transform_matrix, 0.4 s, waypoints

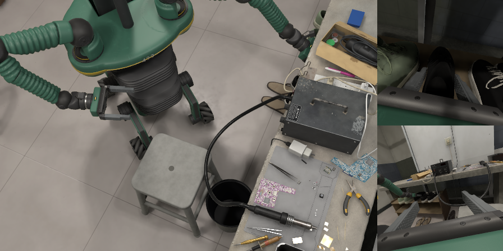R 341 -157 657, 54 84 -10, 84 -54 -3, 110. L 481 758 382, 74 45 -50, 52 -85 0, 67. Base. Camera 1194 -207 1949, -44 14 -89, 48 87 -10
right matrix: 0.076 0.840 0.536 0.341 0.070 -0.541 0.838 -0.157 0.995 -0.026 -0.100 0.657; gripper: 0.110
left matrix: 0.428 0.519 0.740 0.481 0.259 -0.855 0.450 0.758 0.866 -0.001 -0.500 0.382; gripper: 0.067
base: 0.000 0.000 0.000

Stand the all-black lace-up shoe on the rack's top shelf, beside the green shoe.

right matrix: 0.076 0.841 0.536 0.342 0.071 -0.541 0.838 -0.156 0.995 -0.025 -0.100 0.657
left matrix: 0.423 0.509 0.749 0.483 0.256 -0.861 0.440 0.757 0.869 0.005 -0.495 0.376; gripper: 0.090
